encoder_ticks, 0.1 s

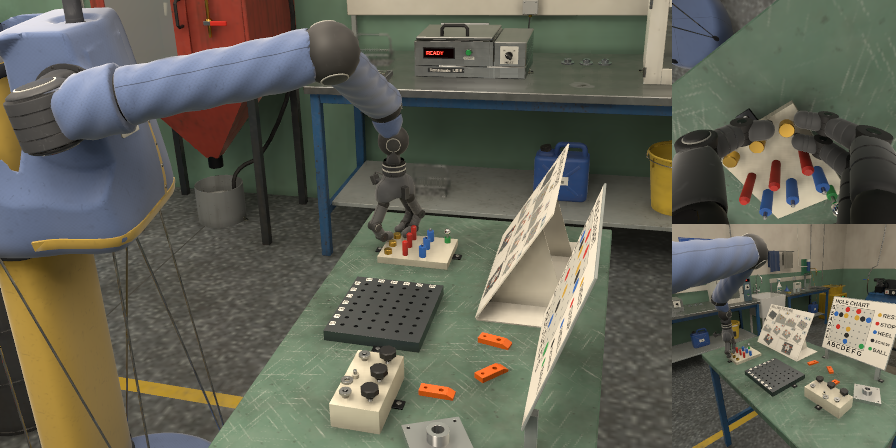R joints 101 -7 -122 86 -57 13 140, 709 232 22, -1 1 -100, 72 69 0, 21, tips 0 -23 158, 15 21 160, -15 21 160. Torso joints 749. Base. Camera 871 -1678 945, -15 90 -42, 99 14 -6
3200,1971,663,3027,1398,2200,3641,21,0,-23,158,15,21,160,-15,21,160,749,0,0,2048

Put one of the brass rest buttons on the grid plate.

3196,1970,661,3025,1399,2196,3639,21,0,-23,158,15,21,160,-15,21,160,749,0,0,2048
